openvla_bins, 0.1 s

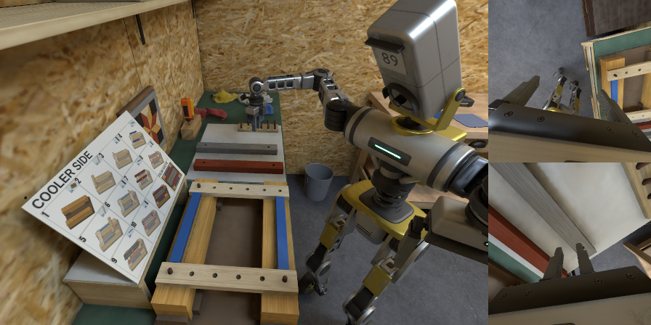R 59 -172 1203, 3 81 59, 53 -51 68, 26. L 293 166 352, 2 80 60, -86 -30 42, 110. Base. Camera 737, -1 -80 -60

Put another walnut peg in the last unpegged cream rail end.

137 121 142 127 131 126 59 128 128 128 128 128 128 255 128 128 128
